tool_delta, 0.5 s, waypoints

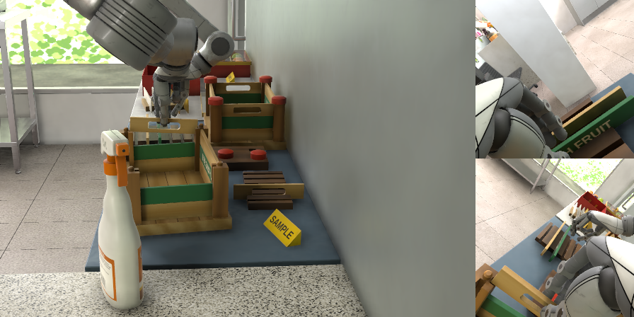R -162 384 1378, -3 100 6, -21 -6 98, 2, tips 17 41 134, 26 59 135, 6 60 135, -11 47 60. L -188 459 1725, -17 99 -2, 98 17 13, 13, tips 16 -36 134, 25 -65 136, 7 -65 135, -11 -44 71. Base. Camera 1336, 0 33 94, 100 -1 0

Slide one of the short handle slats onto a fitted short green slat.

R502499508500496500498t500518494i498491496m500492496r500500500 L500500500500500500501t500501500i500500500m500500500r500500500 B500500500
